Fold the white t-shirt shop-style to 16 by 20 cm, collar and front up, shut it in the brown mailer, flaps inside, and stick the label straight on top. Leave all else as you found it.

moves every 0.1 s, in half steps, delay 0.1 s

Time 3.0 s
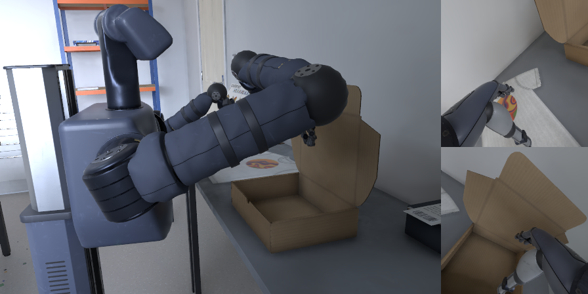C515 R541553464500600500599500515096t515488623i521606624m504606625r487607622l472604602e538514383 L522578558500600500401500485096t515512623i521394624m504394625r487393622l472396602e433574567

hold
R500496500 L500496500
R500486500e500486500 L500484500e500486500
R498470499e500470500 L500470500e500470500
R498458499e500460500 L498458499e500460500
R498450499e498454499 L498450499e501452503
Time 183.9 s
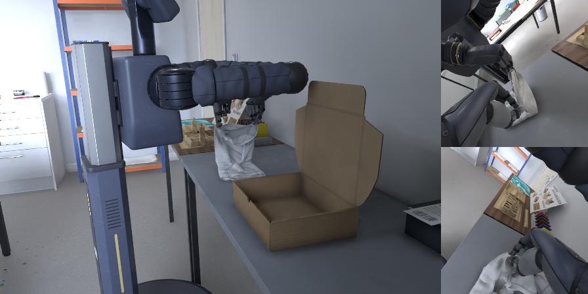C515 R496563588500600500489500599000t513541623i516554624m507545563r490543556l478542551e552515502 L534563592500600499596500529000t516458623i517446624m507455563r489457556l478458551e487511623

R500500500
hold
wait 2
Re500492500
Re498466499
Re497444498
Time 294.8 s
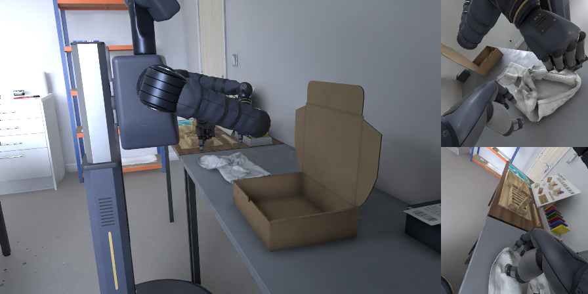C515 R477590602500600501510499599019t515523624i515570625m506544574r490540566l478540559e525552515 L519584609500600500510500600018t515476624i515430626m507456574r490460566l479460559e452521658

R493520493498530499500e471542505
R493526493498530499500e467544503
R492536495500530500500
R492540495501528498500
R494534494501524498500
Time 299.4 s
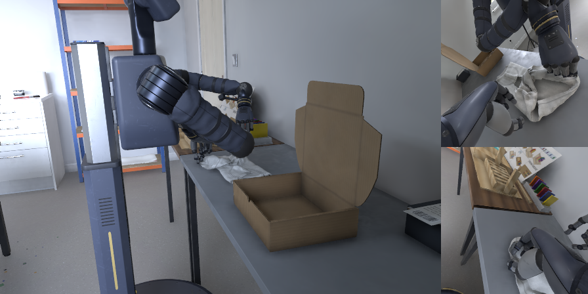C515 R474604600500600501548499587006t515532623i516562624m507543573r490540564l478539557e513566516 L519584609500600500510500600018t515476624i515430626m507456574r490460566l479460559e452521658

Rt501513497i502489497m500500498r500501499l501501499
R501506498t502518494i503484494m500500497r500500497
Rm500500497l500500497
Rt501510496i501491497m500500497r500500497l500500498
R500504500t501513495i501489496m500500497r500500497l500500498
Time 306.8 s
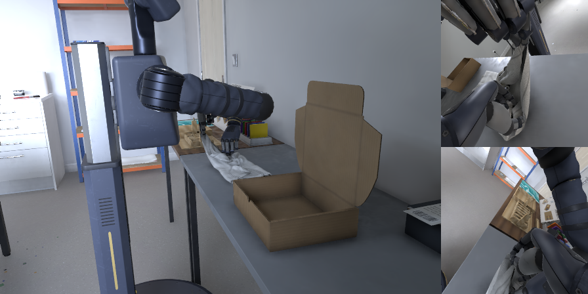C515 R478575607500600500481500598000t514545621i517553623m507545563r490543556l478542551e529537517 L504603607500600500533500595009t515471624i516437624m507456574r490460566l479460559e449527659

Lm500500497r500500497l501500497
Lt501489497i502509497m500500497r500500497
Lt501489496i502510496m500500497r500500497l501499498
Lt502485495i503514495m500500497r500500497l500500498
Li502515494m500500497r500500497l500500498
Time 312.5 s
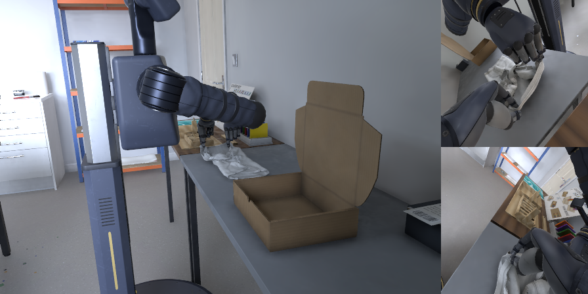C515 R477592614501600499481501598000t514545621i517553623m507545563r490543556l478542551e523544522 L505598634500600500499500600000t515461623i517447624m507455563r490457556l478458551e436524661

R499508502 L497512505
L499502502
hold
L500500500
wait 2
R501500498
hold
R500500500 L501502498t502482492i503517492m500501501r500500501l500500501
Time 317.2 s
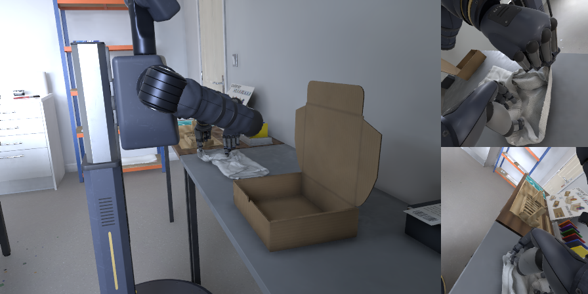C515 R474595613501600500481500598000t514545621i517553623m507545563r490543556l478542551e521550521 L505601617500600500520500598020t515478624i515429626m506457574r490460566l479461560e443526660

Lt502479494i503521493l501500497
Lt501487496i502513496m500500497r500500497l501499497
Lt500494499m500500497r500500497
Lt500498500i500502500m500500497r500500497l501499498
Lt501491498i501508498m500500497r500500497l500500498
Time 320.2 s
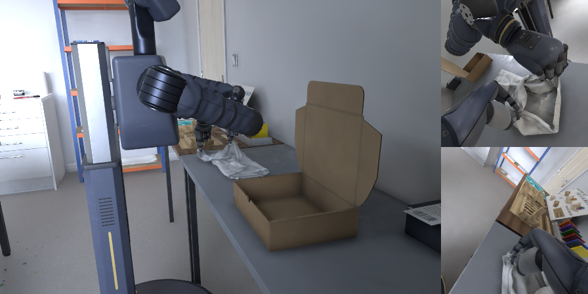C515 R474595613501600500481500598000t514545621i517553623m507545563r490543556l478542551e521550521 L509586617500600500520500598000t515461623i517447624m506455563r490457556l478458551e444521660

L514474500
L510480499t503477490i504520490
Li504520490
hold
L500500500
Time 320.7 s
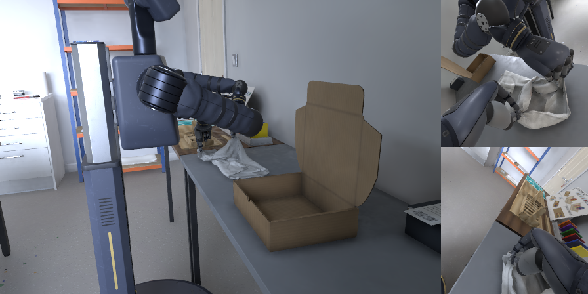C515 R474595613501600500481500598000t514545621i517553623m507545563r490543556l478542551e521550521 L511582617500600500520500598000t515462623i517448624m506455563r490457556l478458551e446521660

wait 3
R498494499 L508500498
R497490498 L518498497500496500500
R493484496 L527498498500494500500
R493482493 L533498497500492500500
R493480493 L535498496500492500500
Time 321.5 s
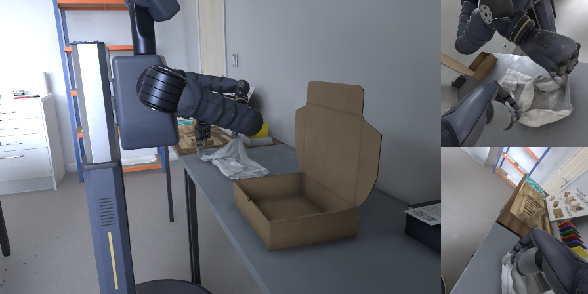C515 R473592612501600500481500598000t514545621i517553623m507545563r490543556l478542551e521549521 L516581617500600500517500599000t515462623i517448624m506455563r490457556l478458551e450521659

R493480496 L534498498501492498500e528492494
R493480496 L534500498501492498500
R492482495499498502500 L535500496498492499500
R491486492500496500500 L535502496498492499500
R493492493500494500500 L534506498501492498500
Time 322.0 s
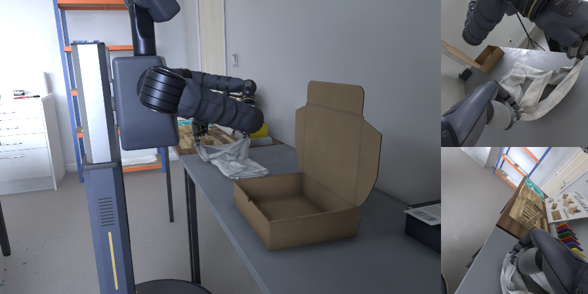C515 R471587611500600499480501598000t514545621i517553623m507545563r490543556l478542551e522547521 L526581616500600499509501600000t515462623i517448624m506455563r490457556l478458551e457521657

R493494493500494500500 L534508495501492498500
R492494495502494501500 L534508495500492500500
R492494495502494501500 L534508495500492500500
R493494493499494502500 L534508495501492498500
R492494495500494500500 L528506497501492498500
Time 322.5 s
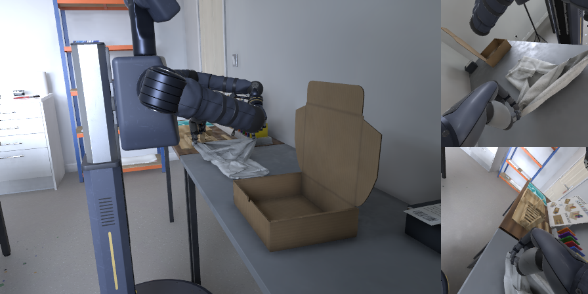C515 R469585609500600500474500597000t514545621i517553623m507545563r490543556l478542551e523547521 L535584615500600500502500600000t515462623i517448624m506455563r490457556l478458551e464522654

R493496496500496500500 L521504497500494500500
hold
R498498499 L504500500
hold
hold
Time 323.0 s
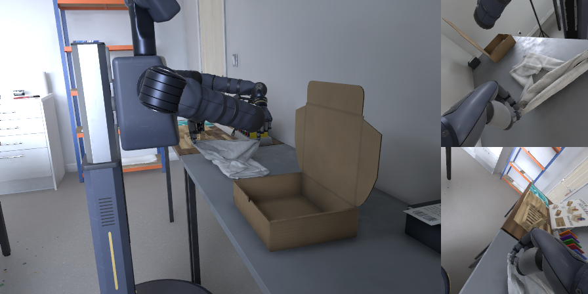C515 R468584608500600500472500596000t514545621i517553623m507545563r490543556l478542551e523546521 L539585615500600500498500600000t515462623i517448624m506455563r490457556l478458551e466523653

hold
hold
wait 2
R503502507502500501500 L496500502
R509502513506500502500 L491502506500502500500
R513502520508502503500 L486502510500504500500
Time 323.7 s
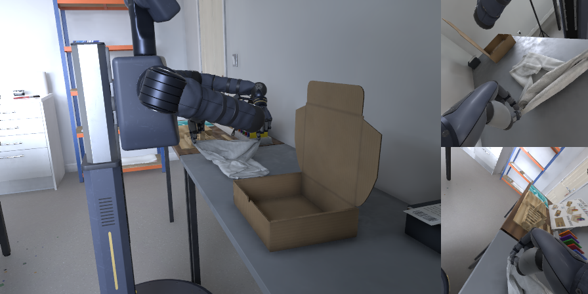C515 R468585610499600502472498596000t514545621i517553623m507545563r490543556l478542551e523547521 L538585615500600500499500600000t515462623i517448624m506455563r490457556l478458551e466523653

R516504524508502503500 L483504513500504500500
R517504525509502501500 L480504516500504500500
R517504525511504502500 L480504516500504500500e484494506
R517506525511504502500 L483506513502504501500
R518508523511502502500 L482506510502504501500
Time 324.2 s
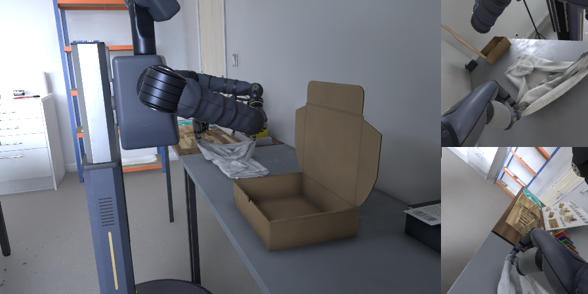C515 R473586617497599511475489596000t514545621i517553623m507545563r490543556l478542551e522549520 L533586619501600500503500600000t515462623i517448624m506455563r490457556l478458551e462522655

R521510523511502502500 L481508512500506500500
R522510521511504502500 L481508512500506500500
R522510521510504504500 L481508512499506502500
R520510520510504504500 L482508510500506500500
R518508516509502501500 L486506508500504500500
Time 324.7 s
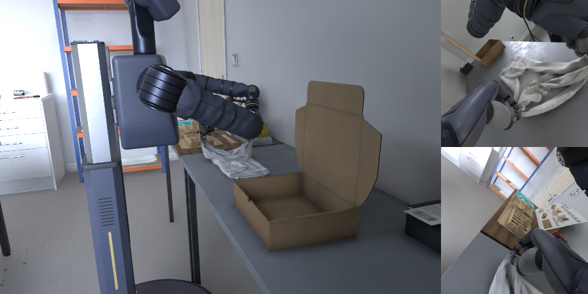C515 R479589624495598520478480595000t514545621i517553623m507545563r490543556l478542551e521552519 L528588622500600500508500600000t515462623i517448624m506455563r490457556l478458551e458523656

R511506512507502500500 L488504504500504500500
R506504506504502500500 L493502503
hold
hold
hold
R500500500
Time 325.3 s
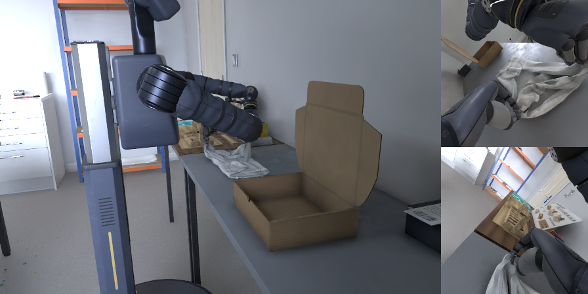C515 R480590626495597523479476595000t514545621i517553623m507545563r490543556l478542551e520554518 L526589623500600500510500600000t515462623i517448624m506455563r490457556l478458551e457524657

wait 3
R498502499 L501504498
R495508497 L503510499
R493512496 L506514499
R490516496502500501500 L507516500
R490516496 L507518500
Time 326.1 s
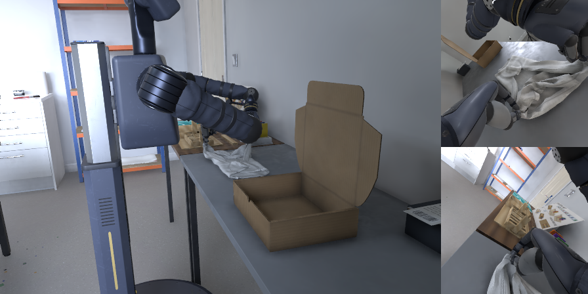C515 R479592625495597523479476595000t514545621i517553623m507545563r490543556l478542551e520556518 L527592623500600500510500600000t515462623i517448624m506455563r490457556l478458551e459525656

R492516495 L507518500
R492516495 L506518499
R490518496i505474486 L506518499t503478491i504518491
R490518496t505523488i505475486e498506499 L507518500t502481493i503515493
R492516497t505522489i505476487 L507518500t502483494i502514494e515502495
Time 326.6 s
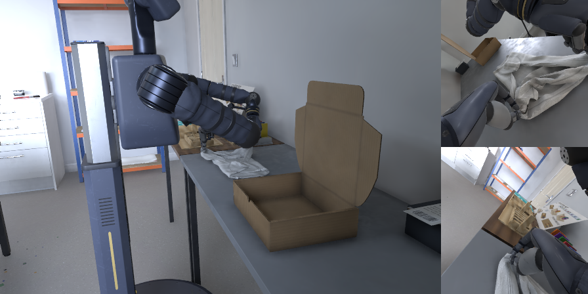C515 R476597624495597524479476595000t514545621i517553623m507545563r490543556l478542551e518558517 L529597623500600500510500600000t515462623i517448624m506455563r490457556l478458551e461527655

R495514497t504514494i503483492m500500502r500499502l500499501 L504516500t502489496i502508496m500500502r500501502l500501501
R497512498t502499500i500497499m499499507r500499503l501498505 L504510500t501498499i500499499m500501507r500502506l501502505
R499502497t501481503i498515502m499499506r500498508l500499506 L500502500t500513501i498485501
R499494497t501478503i498518502m500499508r500499505l501499507 L500494500t500516501i498482501m500500508l501501506
Rt501481502i498516501 Lt500514501r500500502
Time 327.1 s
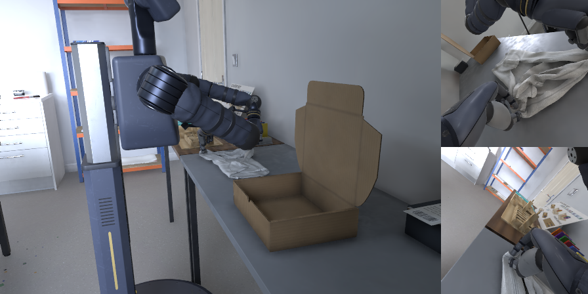C515 R476599623495597524479476595010t515530624i515565625m506544571r490541563l478540557e518559516 L530599623500600500510500600010t515471624i515435625m507456571r490459562l479461557e462527654

Rt501493500i500506500r500500502 Lt500506500i500495500m500500503r500500502l500501502
Rt500499500i500501500 Lt500501500m500500501r500500502l500500502
Ri500499500r500500502 Lr500500502l500500501
Rt500501500 Lr500500502
R501490498i500499500r500499501 L498490499
R503472495r500499501 L499472497
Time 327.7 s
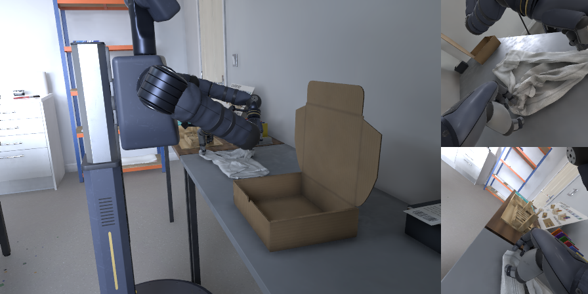C515 R476598623495597524479476595019t515523624i515571625m507543574r490541565l479539559e518559516 L530599623500600500510500600018t515477624i515430625m507456574r490459565l479461560e462527655

R508458484497500501500 L499458490500498500500
R518452471492498497500 L497452479500492500500
R529454459484494495500 L496454469500486500500
R532460449480492494500 L494460461500480500500
R536472443479492496500 L496472455499480502500
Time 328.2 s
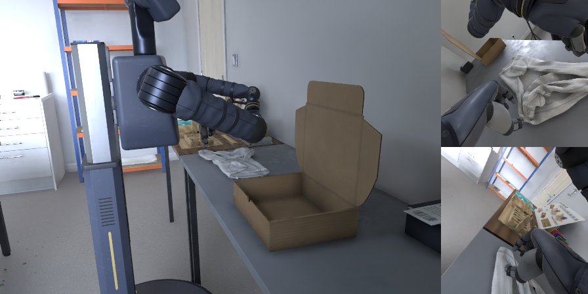C515 R481587615497599516476484596018t515523624i515570625m507543574r490540566l479539559e526550513 L529587618500600500502500600018t515476624i515430625m507456574r490459565l479461560e458523657

R538484436483494496500 L498484447499482502500e496486502
R538494432488496497500 L503494440500486500500
R536502428e534490439 L504502434500490500500
R534506427496500500500 L506508431500492500500
R534508427 L506508431500492500500
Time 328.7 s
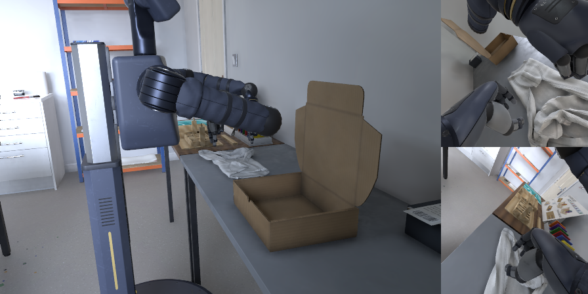C515 R491585597499600505472495596018t515523624i515570625m507543574r490540566l479539559e536546499 L530585602500600500488500599018t515476624i515430625m507456574r490459565l479461560e460521656

R535510430 L505508429500490500500
R535510430497500498500 L505508429498490499500
R534508427 L506508431498492499500e533494485
R534508427497500501500 L505508432500492500500
R534508427497500501500t500499500i500501500 L506506431500492500500t500501500i500499501
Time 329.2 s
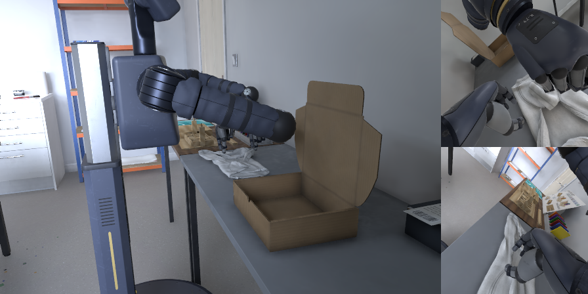C515 R500587576500600503472497596018t515523624i515570625m507543574r490540566l479539559e540546477 L531587583499600500480500598018t515476624i515430625m507456574r490459565l479461560e469521652

R535508430496500500500 L506508431500492500500
R531506437e503482431 L506508438500492500500
R525506450e500484443 L503504450499492497500
R517504466e496494465 L502502468
R507502485 L500502486
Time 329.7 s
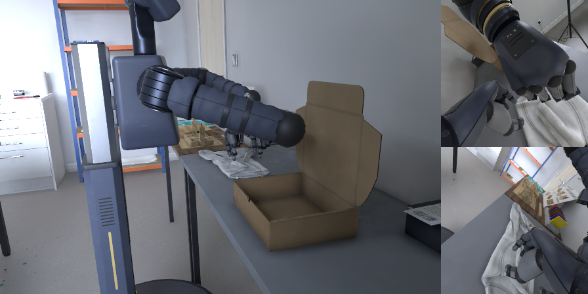C515 R509589559500600501473499596020t515522624i515571625m507543574r490540566l479539559e541544460 L533589566500600501472499596020t515477624i515429626m507456574r490459565l479461560e478520646

hold
hold
R500500500
hold
R498502499 L500500500
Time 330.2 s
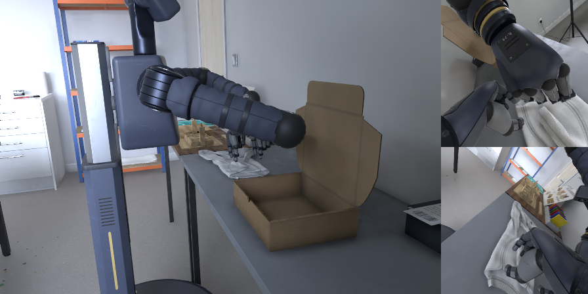C515 R509589558500600501473499596020t515522624i515571625m507543574r490540566l479539559e541544459 L533589565500600500472500596020t515477624i515429626m507456574r490459565l479461560e478520646

R500514500498498499500 L500514500
R500530500t500499500i500501500 L500530500t500501500i500499500
R499536497 L501538498
R499538497 L502536497t500501500
R501538498 L499536497t500501500
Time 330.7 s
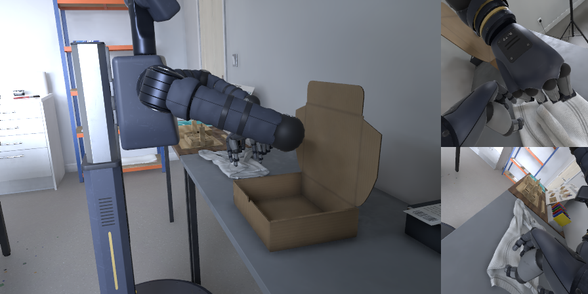C515 R509595558500600500472500596021t515522624i515572625m507543574r490540566l479539559e539548459 L533595565500600500472500596021t515478624i515428626m507456574r490459565l479461560e479524645

R498536499 L498536499e506512494
R500522500 L498524499
hold
hold
hold
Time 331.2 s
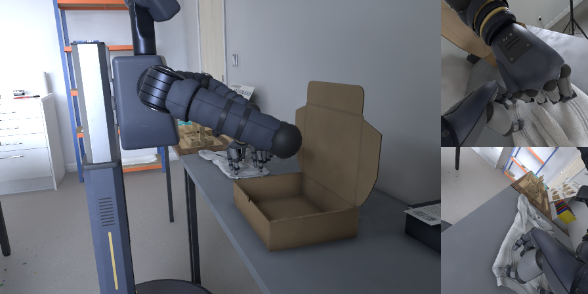C515 R509602558500600500472500596021t515522624i515572625m507543574r490540566l479539559e538550458 L533601564500600500472500596022t515479624i515428626m507456574r490459565l479461560e480526644

R498500499 L500500500
R500502500 L500504500
R500504500 L500506500
R500504500 L500508500
L500508500
R500504500
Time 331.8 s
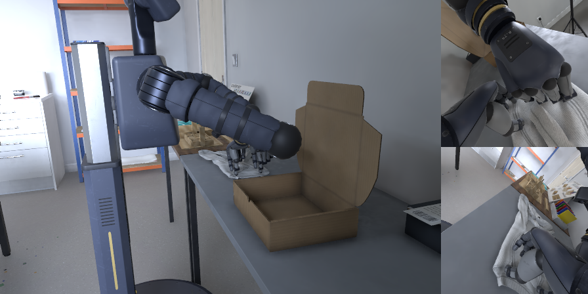C515 R509602558500600500472500596021t515522624i515572625m507543574r490540566l479539559e538551458 L533603564500600500472500596022t515479624i515428626m507456574r490459565l479461560e480527644

L500504500
R500504500 L500506500499500502500i499500499
R501506498i500501500
hold
Rt500504500i500497500 Lt501496500i501504500
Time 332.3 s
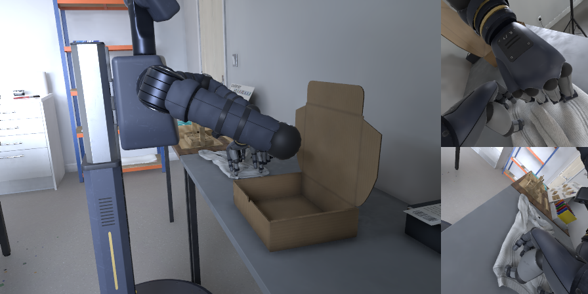C515 R509603558500600500472500596021t515522624i515572625m507543574r490540566l479539559e538551458 L533603564500600500472500596022t515479624i515428625m507456574r490459565l479461560e480527644

Rt501512498i501488498m500500498r500500498l500500498 Lt501486498i502513498m500500498r500500498l500500498
R500506500t502521495i503480495m500500497r500500497 Lt502477494i503521494m500500497r500500497l501500497
Rt502519495i503481495m500500497l501500497 L500506500t502479494i502519494m500500497r500500497
R501504498t501508498i501492498m500500497r500500497 L500506500t501491498i501507499m500500497r500500497l501499497
Rt499500501i499500501m500500497r500500497l501500498 Lt500499500i500500501m500500497r500500497
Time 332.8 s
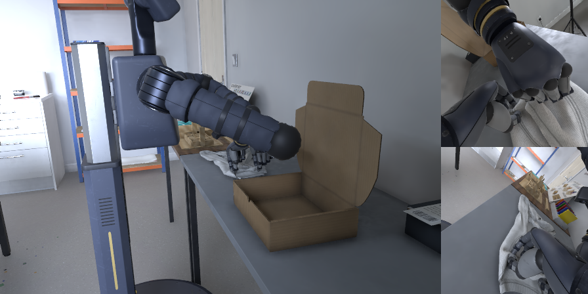C515 R509603558500600500472500596000t516539621i517556622m507543570r491540562l479539556e538551458 L533603564500600500472500596000t516464621i517444622m507456570r490459562l479461556e480527644

R501504498t499498501i499502501m500500497r500500497l500500498 Lt500500501i500498502m500500497r500500497l500500498
Rt499497501i499502501m500500497r500500497l500500498 L500506500t500501501i499498501m500500497r500499497l500500498
Ri499503502m500500497r499501498l500500498 L499508502t500502501i499498501m500500497
R500506500t500497501i499504502m500501499l500501499 Li499498501m500500499r500499499l500499499
Rr500501500l500501500 Lt500503501r500499501l500499500
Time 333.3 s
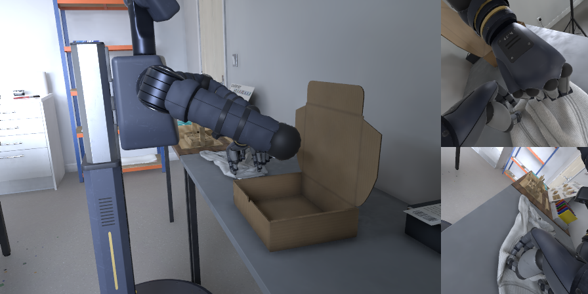C515 R509603558500600500472500596000t515535623i516556623m507544566r490540559l479540553e538551458 L533603564500600500472500596000t515464622i516441624m507456566r490459558l479460553e480527644

Rt500495501i499507502m500500502r500500503l500500502 Lt500505502i500496501m500500502r500500503l500500502
Rt500493501i499509502m500498505l500499504 Lt499508502i499493501m499500504r500501504l501502503
Rt500493501i499510502m500497505r500500503l500499503 L501508503t500509502i499492501l500501505
Ri499511502m499499504r500500502 Lt500510502i499493501l500501504
Rt500497501i499512503r500500502l500500502 Lt500510502i499495501m500500502r500500502l500500503
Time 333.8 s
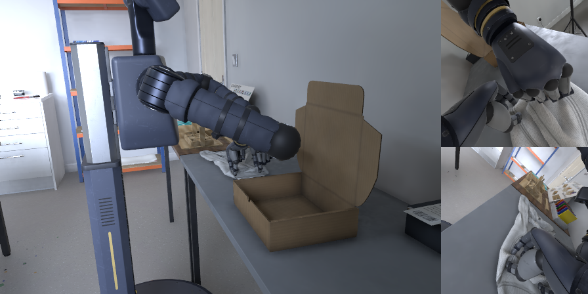C515 R509603558500600500472500596008t515528624i516560623m507542571r490540563l478539557e538551458 L533603564500600500472500596008t515468623i515434625m506456570r490459562l479461558e480527644

R502506501t499499501i498510503m500501502r500500502 L500508504t500508502i499499501m500500502
Ri498510503r500500502 Lm500500502r500500502
Rt500506499i499502500m500501502r500500502l501500501 L500508504t500499500i500503499m500500503r500500502
Rt502518495i502488496m500501499r500500499l501500499 Lt501488497i502513496m500500501r499500500l500500498
Rt503525491i504479492m500500497r500500497l501500497 Lt502479493i503521493m500500497r500500497l501500497
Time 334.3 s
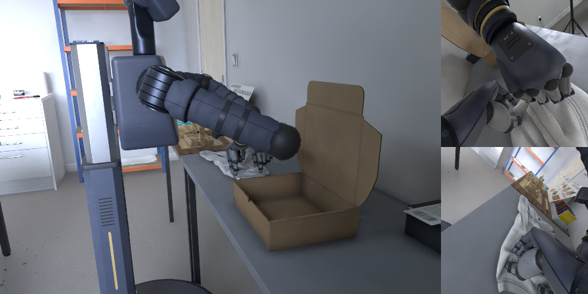C515 R509603558500600501472500596002t515534623i516561624m507543573r490540565l479539559e538551458 L533603564500600500472500596005t515467623i516438624m506457573r490459565l479461559e480527644

R501506498t502519493 L499506502t503477492i504521492r500500497
Rt502521490i503480490m500500497r500500497l501500498 Lm500500497r500500497l501499497
R499506497t502523489i503478490m500500497r500500497l500500498 Lm500500497r500500497
Rt502522490i502479490m500500497l500500498 L500508500t501482493i501516493m500500497l500500498
Rt502520491i502481491m500500497r500500497l500500498 Lt501484494i501515494m500500497r500500497l500500498
